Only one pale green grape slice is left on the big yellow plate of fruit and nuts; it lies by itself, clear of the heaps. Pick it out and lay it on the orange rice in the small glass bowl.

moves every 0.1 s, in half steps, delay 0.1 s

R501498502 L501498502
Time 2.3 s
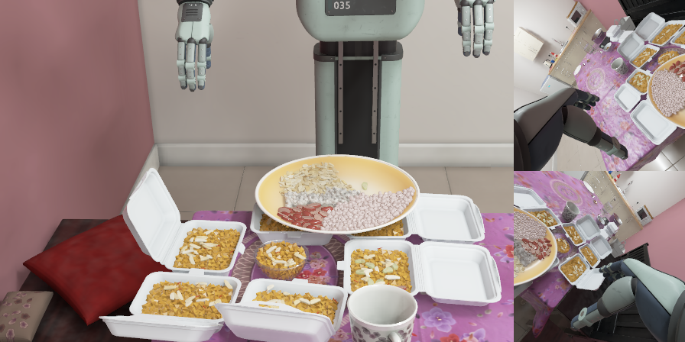C528 R470616566501600500491500400080t513490603i518589604m503590605r489590602e438553648 L577600551500600500510500599080t513510603i518411604m503411605r489410602e623532627

Rm500499500
Ri498500500m500484499r500491501
Ri496500500m500463488r500464495 L502500503
Ri496500500m501453468r502447473
Ri497500500m502465463r502457456
Rr502481464
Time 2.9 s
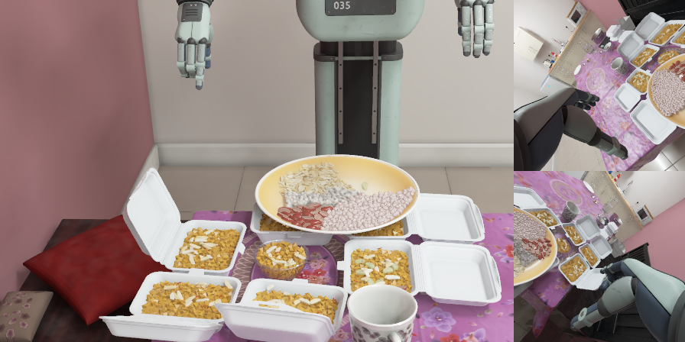C528 R470616566501600500491500400064t513490603i514589604m504545584r490543587e438553647 L577600551500600500510500599080t513510603i518411604m503411605r489410602e623532627

Rr501496481
Rm500499494
Rm500500496r500500495
R513502501498492501500t500503501i500497501
R532508501498482501500t500507501i500493501
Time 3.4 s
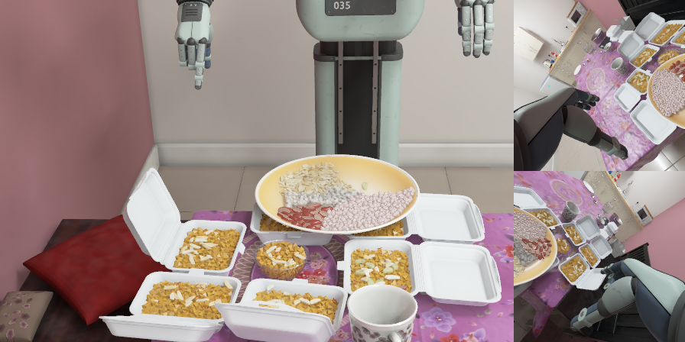C528 R470616566501600500491500400060t513489603i513589604m505536563r492533557e438553648 L577600551500600500510500599080t513510603i518411604m503411605r489410602e623532627

R554516498497470502500t500509499i500491498
R572522496498460504500t500510494i500490493
R580524495498452504500t500511489i500491489
R582526494495450503500t500511488i500491489
R580528495495452503500t500510491i500491493
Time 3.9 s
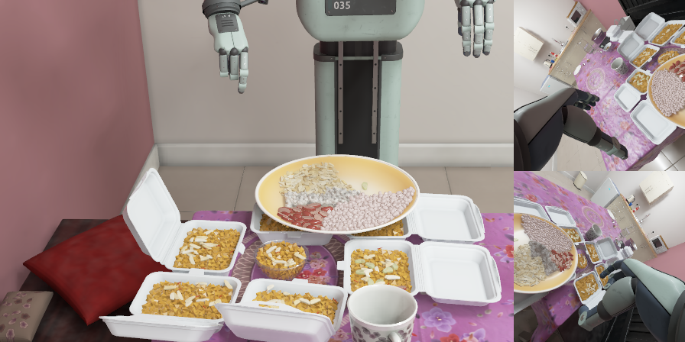C528 R487621564498600497525498403036t513505597i513573596m505536563r491534555e440553643 L578600551500600500510500599080t513510603i518411604m503411605r489410602e623532627

R580530495495452503500t501510496i501490497
R580530495497450502500t501510498i501490499
R579532496497450502500t501510500i500495500
R576534496495452503500i501495500e527520449
R576536496495452503500t499498500i500497499m500500499
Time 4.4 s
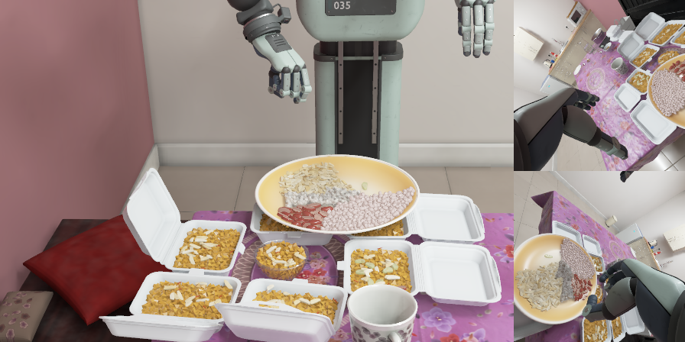C528 R508630562497600492565496424015t514520591i514560592m505536563r491534555e446555631 L578600551500600500510500599080t513510603i518411604m503411605r489410602e623532627

R574538497497452502500t500505497i502489495m500500498r500500498
R573540495497452502500t500496499i500498500m500500499r501500500
R570544495495452503500t501500500m500500501r500500501
R569550496495450503500t501501500i500500501m500500501r500500501
R560552497497454502500t501511497i502490496m500500498r500501498
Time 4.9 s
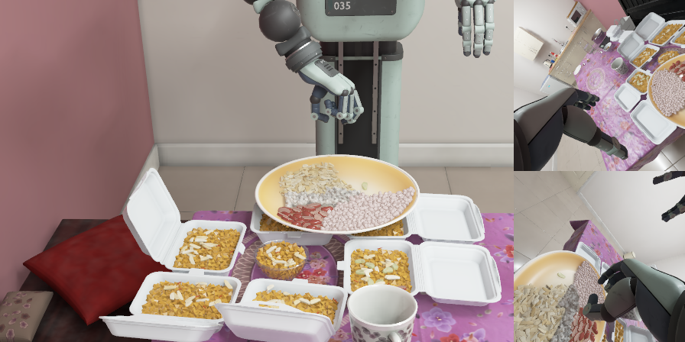C528 R528641560498599487592496461012t514521590i515555591m505536562r492534555e457561617 L578600551500600500510500599080t513510603i518411604m503411605r489410602e623532627

R551552498497458502500t500501501i500501501m500501500r500501500
R540546500497466502500t500498501m500500501r500500501
R529538500498478501500
R517526501
R506512501500498500500
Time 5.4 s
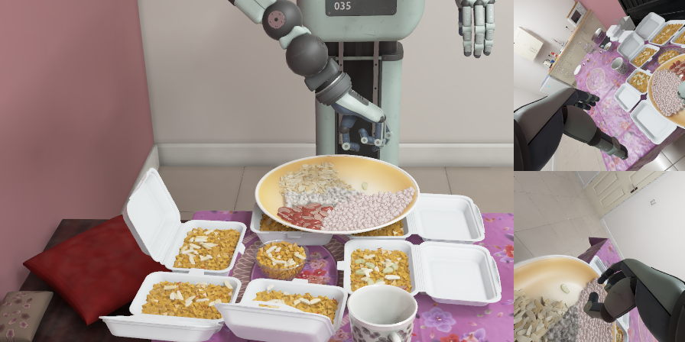C528 R539654559501599484600498491010t515523590i515555592m505536563r492534556e469568606 L578600551500600500510500599080t513510603i518411604m503411605r489410602e623532627

hold
hold
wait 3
R499496503
hold
hold
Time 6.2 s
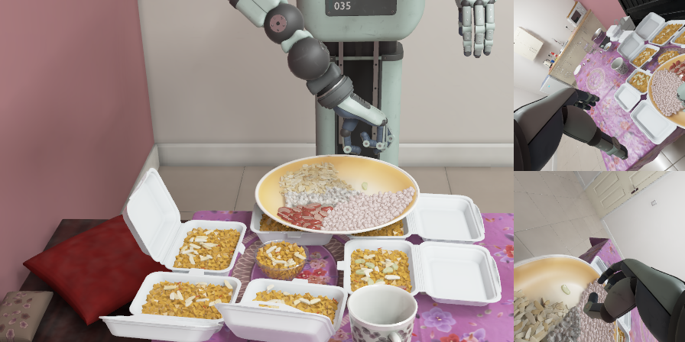C528 R540655559501599484600498491011t515522590i515556592m505536563r492534556e469569606 L578600551500600500510500599080t513510603i518411604m503411605r489410602e623532627

hold
R499510506500498500500
R499528513500496500500
R499542517499494498500
R499550517499494498500
R500550514500494500500
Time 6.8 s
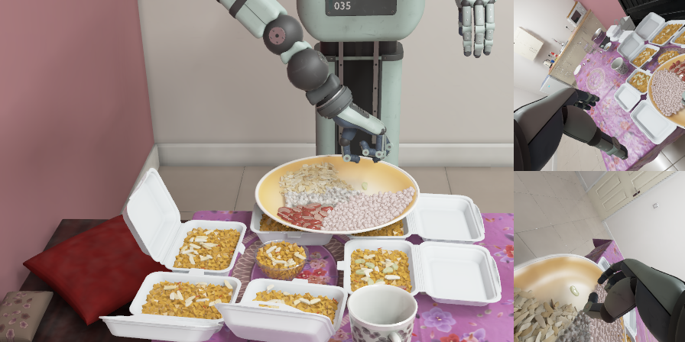C528 R540661561502599484600497494011t515522590i515556592m505536563r492534556e469572605 L578600551500600500510500599080t513510603i518411604m503411605r489410602e623532627

R501546509
R501536504
R499528503
R499516503
R500506500
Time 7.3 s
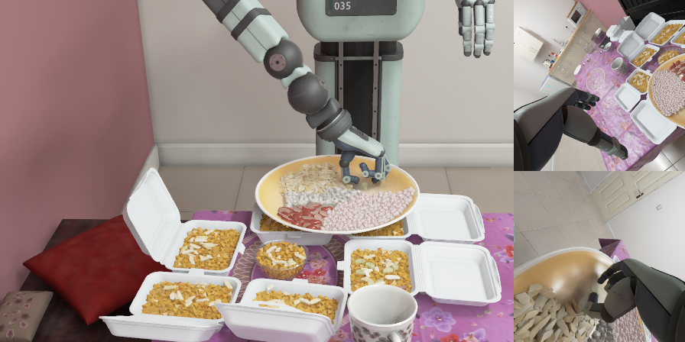C528 R540672563502599485600498496011t515522590i515556592m505536563r492534556e471579602 L578600551500600500510500599080t513510603i518411604m503411605r489410602e623532627

R500502500
R499502503
R499502503
hold
R501502502
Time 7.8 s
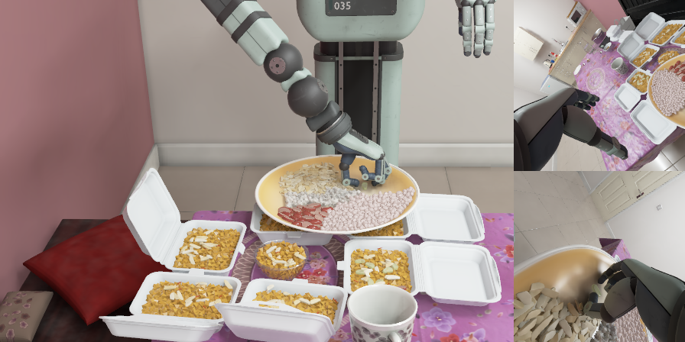C528 R539673562502599484600497496011t515522590i515556592m505536563r492534556e471580602 L578600551500600500510500599080t513510603i518411604m503411605r489410602e623532627

hold
Ri500501500
Ri499502500
hold
Ri499502501
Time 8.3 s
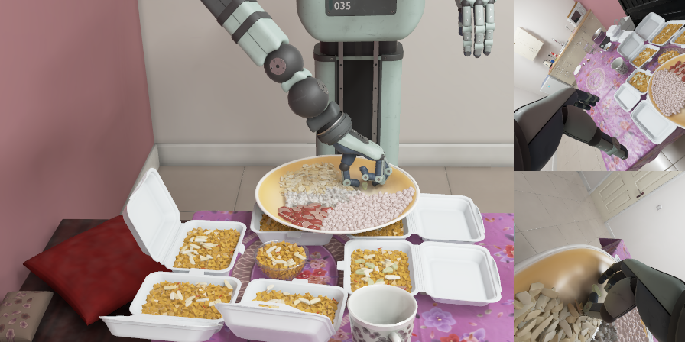C528 R540673562502599484600497496011t515522590i514556591m505536563r492534556e471580602 L578600551500600500510500599080t513510603i518411604m503411605r489410602e623532627

R498500501
hold
hold
hold
hold
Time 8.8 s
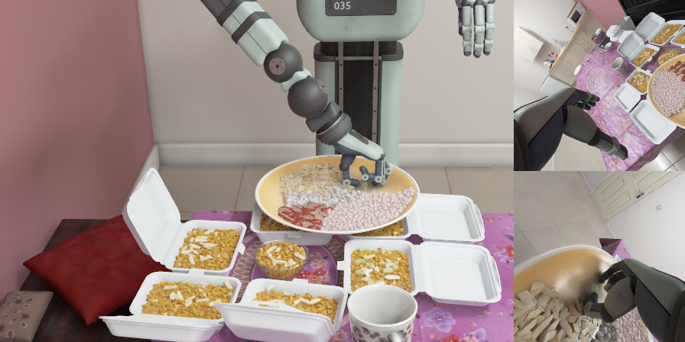C528 R540673562502599484600497496011t515522590i514557591m505536563r492534556e471580602 L578600551500600500510500599080t513510603i518411604m503411605r489410602e623532627

hold
hold
hold
Rt500501500i500500501
Rt500504501i500496501
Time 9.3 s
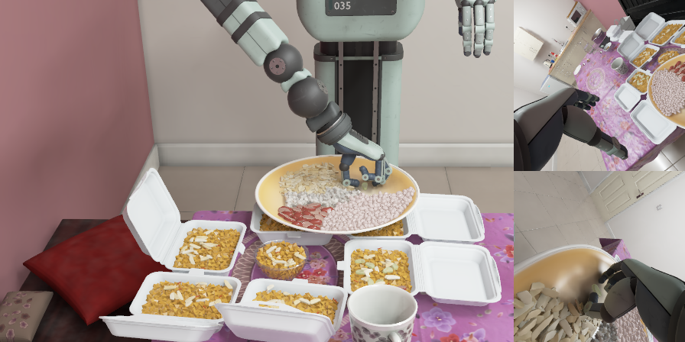C528 R540673562502599484600497496011t515522590i514557591m505536563r492534556e471580602 L578600551500600500510500599080t513510603i518411604m503411605r489410602e623532627

R499500503
Rt500504500i501495500
Ri501495500
Ri501495500
Rt500501500i500495500
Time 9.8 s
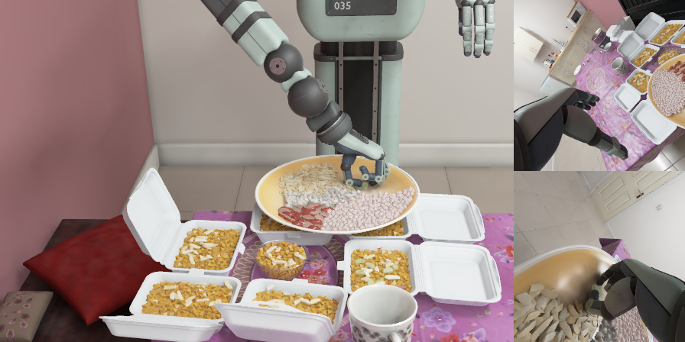C528 R540673563502599484600497496003t515527590i515550591m505536563r492534556e471580602 L578600551500600500510500599080t513510603i518411604m503411605r489410602e623532627

Rt500502500i500496500
Rt500503500i500496500
Rt500500499i500499500r500500499
Rt500501499i500499499m500500498r500500498
Rt500502499i500498499m500500497r500500497
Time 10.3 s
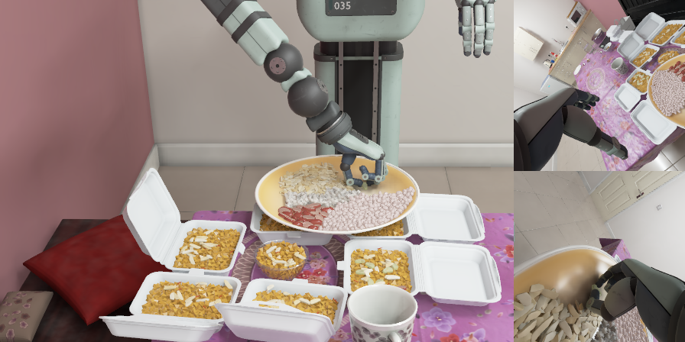C528 R540673563502599484600497496001t514528590i516547591m505536562r492534555e471580602 L578600551500600500510500599080t513510603i518411604m503411605r489410602e623532627

hold
Rm500500497r500500498
Rr500501498
hold
hold
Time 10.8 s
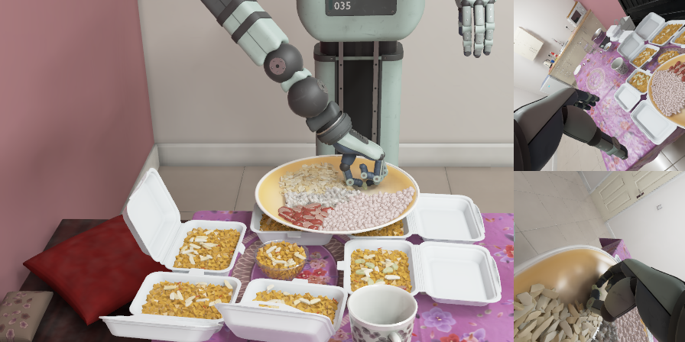C528 R540673563502599484600498496000t514528590i516546591m505536558r492535552e471580602 L578600551500600500510500599080t513510603i518411604m503411605r489410602e623532627

hold
hold
hold
hold
hold
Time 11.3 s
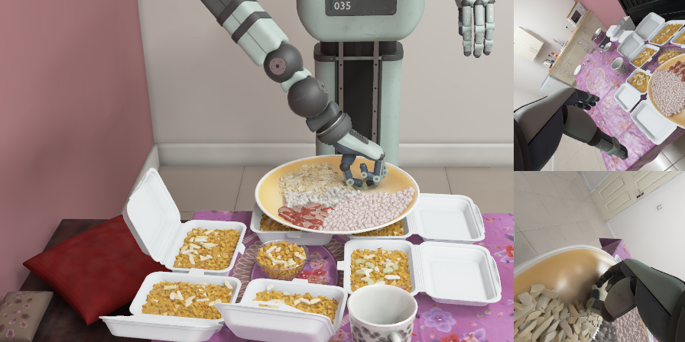C528 R540673563502599484600498496000t514528590i516546591m505536558r492535551e471580602 L578600551500600500510500599080t513510603i518411604m503411605r489410602e623532627

hold
hold
R499498503
hold
hold
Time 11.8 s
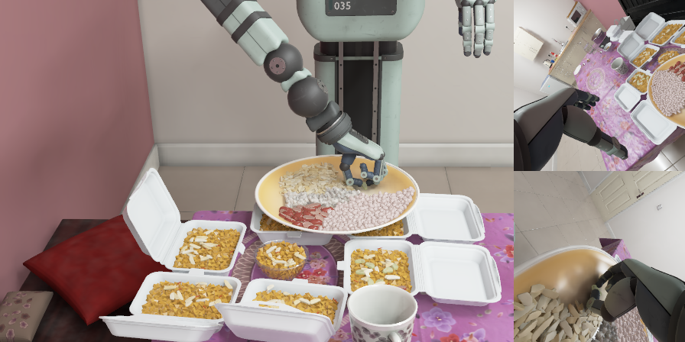C528 R539673563502599484600498496000t514529590i516546591m505536558r492535551e471580602 L578600551500600500510500599080t513510603i518411604m503411605r489410602e623532627

R500496500
hold
R501496502
hold
R499496503
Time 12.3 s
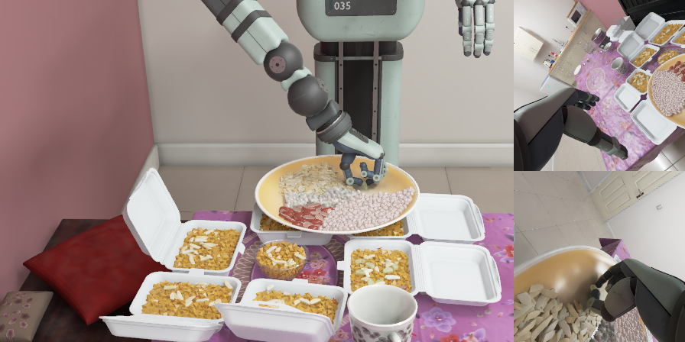C528 R540672563502599484600498496000t514529590i516546591m505536558r492535551e471579602 L578600551500600500510500599080t513510603i518411604m503411605r489410602e623532627

hold
R498496501t501502499i500498499
R500496500
R501494502
R501492502
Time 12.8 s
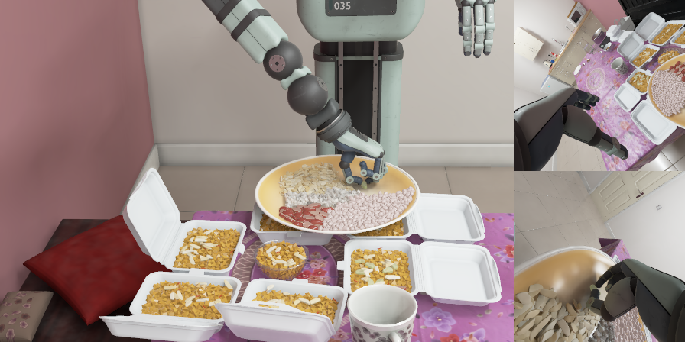C528 R539672562502599484600498496000t515529590i516546591m505536558r492535551e471579602 L578600551500600500510500599080t513510603i518411604m503411605r489410602e623532627

R499490503
R499486503
R498480501
R497470499500504500500
R494458494499510498500
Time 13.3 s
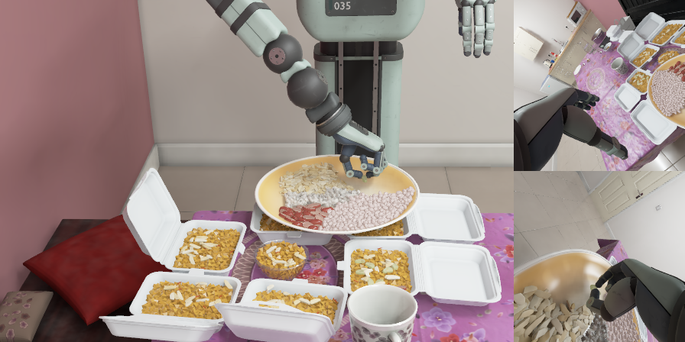C528 R539668562502599484600497495000t515529590i516546591m505536558r492535551e470577603 L578600551500600500510500599080t513510603i518411604m503411605r489410602e623532627

R482446476497520499500
R468442459499530498500
R458450444499534498500
R452462434499536498500
R450476427499536498500
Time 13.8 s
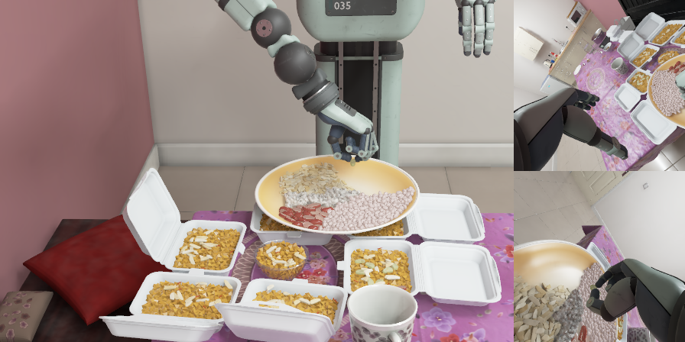C528 R532655552499599483596496473000t515529590i516546591m505536558r492535551e466570607 L578600551500600500510500599080t513510603i518411604m503411605r489410602e623532627

R450488427499534498500e495516496
R448496429499534498500e499522491
R447502427499534498500e507524488
R450510427497534499500e513530484
R451518429497534499500
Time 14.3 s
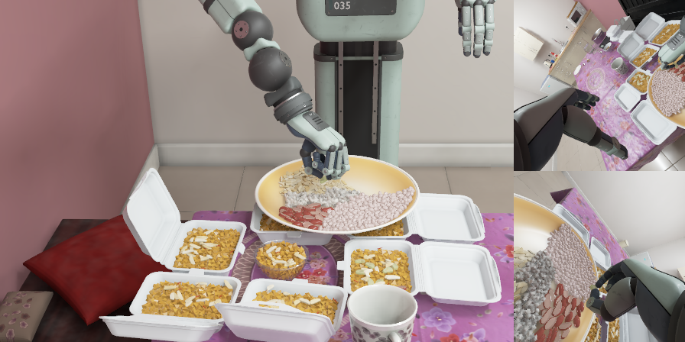C528 R517654532496599484582494443000t515529590i516546591m505536558r492535551e465573606 L578600551500600500510500599080t513510603i518411604m503411605r489410602e623532627

R452524431499534498500
R455532434499534498500
R459542441497534499500
R467548450497530499500
R478546467499522498500
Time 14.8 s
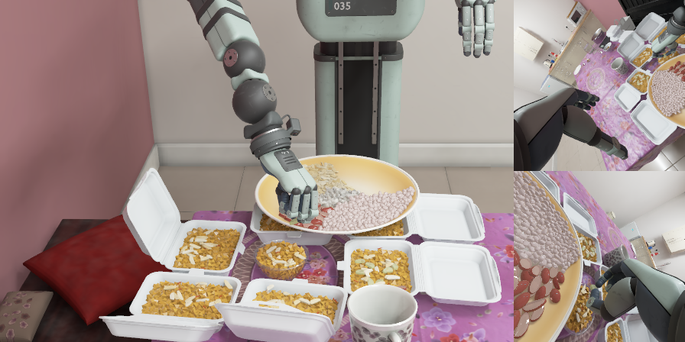C528 R505663514492599485561493421000t515529590i516546591m505536558r492535551e471583601 L578600551500600500510500599080t513510603i518411604m503411605r489410602e623532627

R488538482499512498500
R494520494498506501500
R498504501
hold
hold
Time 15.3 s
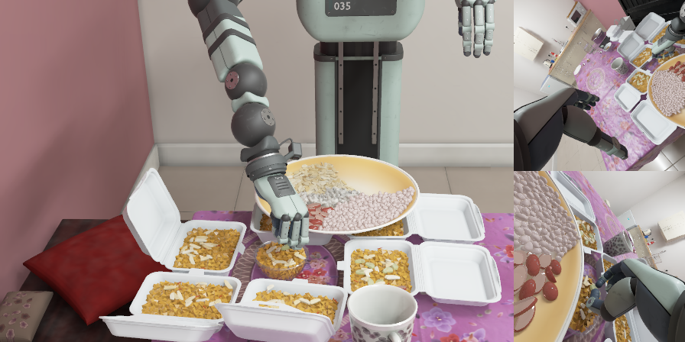C528 R502670511490598485553493416000t515529590i516546591m505536558r492535551e476591599 L578600551500600500510500599080t513510603i518411604m503411605r489410602e623532628

hold
hold
hold
hold
hold
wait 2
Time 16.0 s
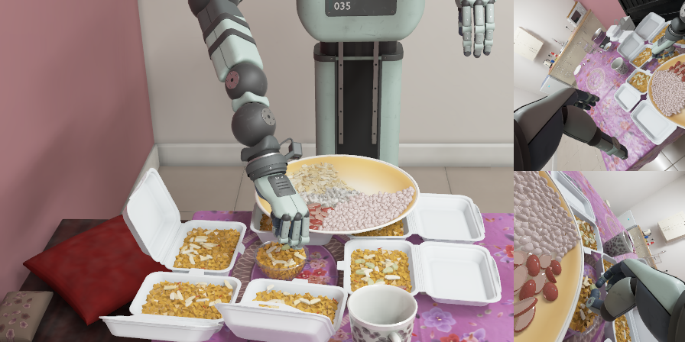C528 R502670511490598485554493416000t515529590i516546591m505536558r492535551e476591599 L578600551500600500510500599080t513510603i518411604m503411605r489410602e623532627

hold
hold
hold
hold
hold
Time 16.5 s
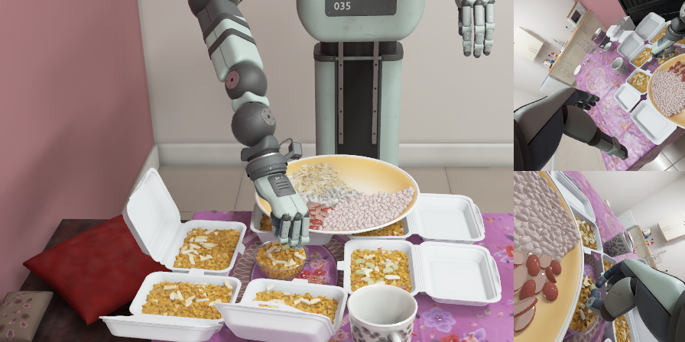C528 R502670511490598485554493416000t515529590i516546591m505536558r492535551e476591599 L578600551500600500510500599080t513510603i518411604m503411605r489410602e623532627

hold
hold
hold
hold
hold
hold
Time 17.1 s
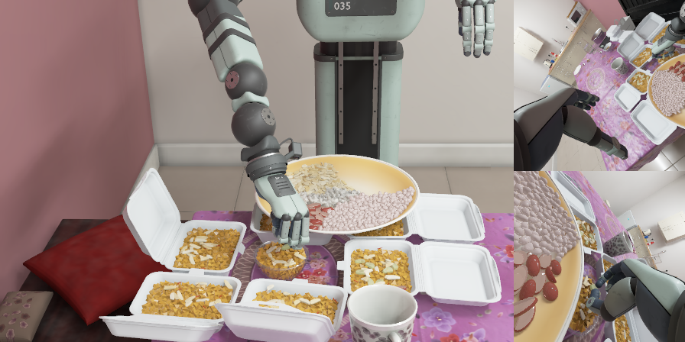C528 R502670511490598485554493416000t515529590i516546591m505536558r492535551e476591599 L578600551500600500510500599080t513510603i518411604m503411605r489410602e623532627

hold
hold
hold
hold
hold
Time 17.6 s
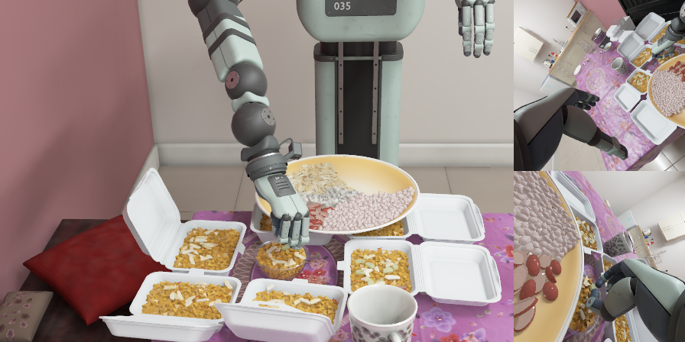C528 R502670511490598485554493416000t515529590i516546591m505536558r492535551e476591599 L578600551500600500510500599080t513510603i518411604m503411605r489410602e623532627

hold
hold
hold
hold
hold
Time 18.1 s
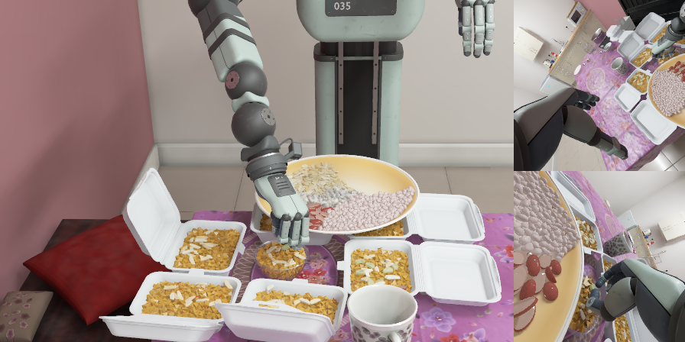C528 R502670511490598485554493416000t515529590i516546591m505536558r492535551e476591599 L578600551500600500510500599080t513510603i518411604m503411605r489410602e623532627

Rt499502500i500497499
hold
hold
hold
hold
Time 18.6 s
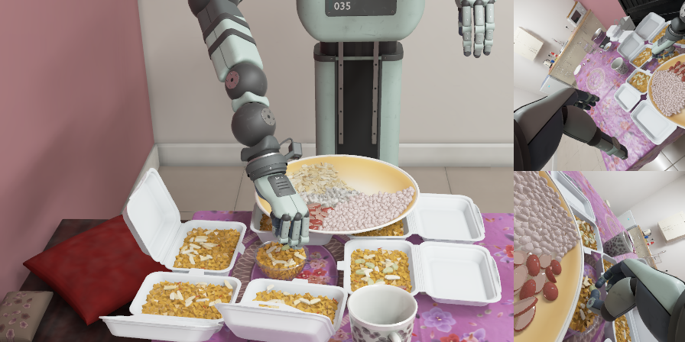C528 R502670511490598485554493416000t514528591i516545591m505536558r492535551e476591599 L578600551500600500510500599080t513510603i518411604m503411605r489410602e623532627

hold
Rt501503499m500501499
R499500503
R498504504
R494508506
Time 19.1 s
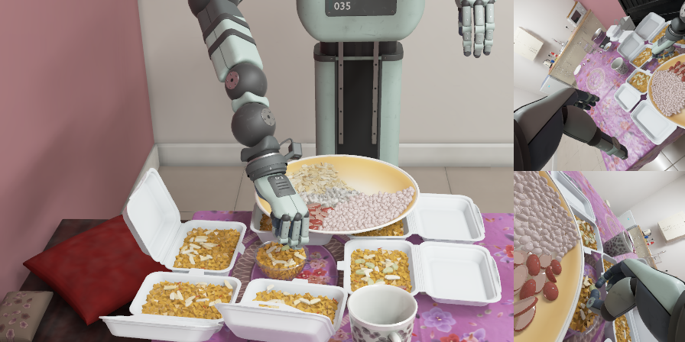C528 R502670511490598485554493416000t514529591i516545591m505537557r492535551e476591599 L578600551500600500510500599080t513510603i518411604m503411605r489410602e623532627

R494508506
R494508506
R496508505502500499500
R498508504
R501508504
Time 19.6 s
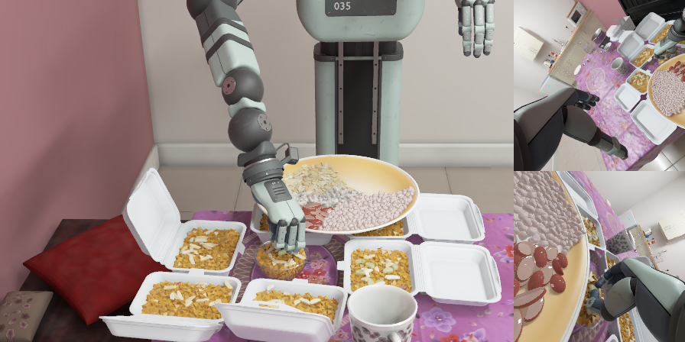C528 R501672511491599486553493416000t515529591i516545591m505537557r492535551e475593599 L578600551500600500510500599080t513510603i518411604m503411605r489410602e623532627

R501508504
R499508503
hold
R499502503
hold
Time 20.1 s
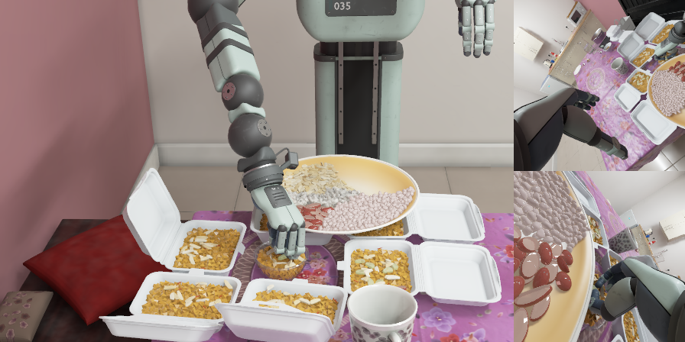C528 R501675511491599486554493416000t515529591i516545591m505537557r492535551e475595599 L578600551500600500510500599080t513510603i518411604m503411605r489410602e623532627

hold
hold
hold
hold
R501498504
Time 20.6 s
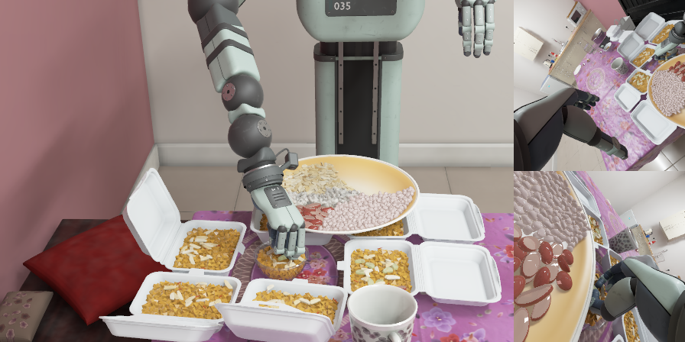C528 R501675511491599486554493416000t515529591i516545591m505537557r492535551e475595599 L578600551500600500510500599080t513510603i518411604m503411605r489410602e623532627

hold
hold
hold
hold
R502494503i500498499
